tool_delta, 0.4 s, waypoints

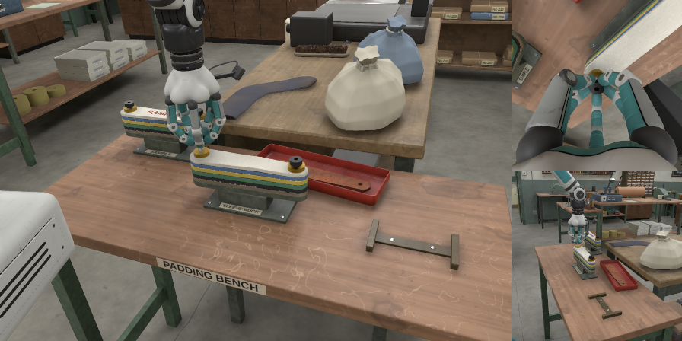R -140 384 760, 0 100 0, -49 0 -87, 19, tips 0 -17 146, 16 -5 146, 11 14 146, -10 14 146, -16 -6 146. Base. Camera 1333, -3 53 85, 100 6 0

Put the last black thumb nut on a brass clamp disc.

R500500510500500500484t500508496i488502493m489489491r508489493l514507491 B500500500
